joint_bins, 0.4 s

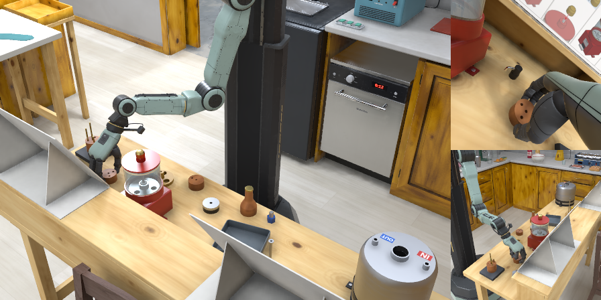R joints 39 11 93 13 -69 -22, 557 -308 26, 0 0 -100, 95 -31 0, 50, tips 20 21 149, 31 91 150, 8 90 150, -13 48 73. Torso joints 666. Base. Camera 1813 731 1237, -75 -34 -58, -41 91 -1

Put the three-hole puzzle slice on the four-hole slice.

128 131 152 120 104 145 79 128 128 128 128 128 128 128 128 128 128 129 125 128 128 128 128
